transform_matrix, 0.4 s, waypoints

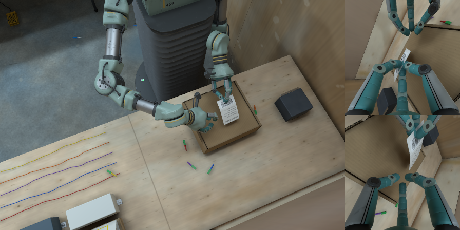R 587 -52 170, 9 67 -73, 91 25 34, 15, tips 0 -16 147, 13 8 147, -13 8 147. L 528 38 189, 86 -17 -49, -38 -84 -37, 0, tips 0 5 146, 7 -5 146, -6 -3 146. Base. Camera 860 -332 1243, -31 12 -94, 37 93 0
right matrix: -0.410 0.908 0.088 0.587 0.696 0.249 0.674 -0.052 0.590 0.338 -0.734 0.170; gripper: 0.015; thumb: 0.000 -0.016 0.147; index: 0.013 0.008 0.147; middle: -0.013 0.008 0.147
left matrix: 0.346 -0.385 0.856 0.528 -0.507 -0.844 -0.174 0.038 0.789 -0.373 -0.488 0.189; gripper: 0.000; thumb: 0.000 0.005 0.146; index: 0.007 -0.005 0.146; middle: -0.006 -0.003 0.146
base: 0.000 0.000 0.000

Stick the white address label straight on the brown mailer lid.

right matrix: -0.411 0.907 0.088 0.587 0.696 0.249 0.673 -0.052 0.589 0.338 -0.734 0.170; index: 0.013 0.008 0.146; middle: -0.014 0.008 0.146
left matrix: 0.398 -0.408 0.822 0.526 -0.506 -0.845 -0.174 0.038 0.765 -0.346 -0.543 0.142; gripper: 0.016; thumb: 0.000 -0.013 0.135; index: -0.016 0.009 0.129; middle: 0.015 0.009 0.129
